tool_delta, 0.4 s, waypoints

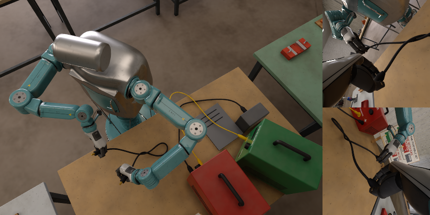R -328 1154 291, -25 92 -31, 69 -6 -72, 18, tips 15 36 124, 21 70 125, 4 68 124. L -193 1182 165, -30 92 -26, 76 7 -65, 17, tips 16 -30 125, 20 -62 126, 4 -62 125. Base. Camera 1334, -1 91 41, 100 1 0

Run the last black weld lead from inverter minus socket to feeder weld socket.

R495495600500502502485t500517494i500488497m500494498 L495501585501501503486t500477492i500516494m501506498 B500500500
